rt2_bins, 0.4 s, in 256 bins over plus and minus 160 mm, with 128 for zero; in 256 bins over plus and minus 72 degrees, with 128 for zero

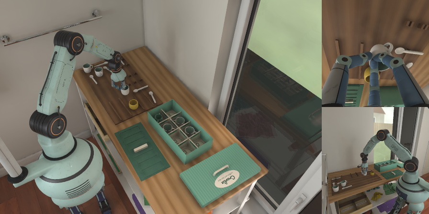R 251 -475 91, -3 -11 -99, -33 -94 11, 1, tips 0 -15 145, 5 -1 146, -5 -1 146. Base. Camera -956 -32 1274, 58 -35 -73, -52 -85 0

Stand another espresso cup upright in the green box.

0 128 128 134 128 128 128 229 128 128 128 128 128 128 128 128 128 128 128 128
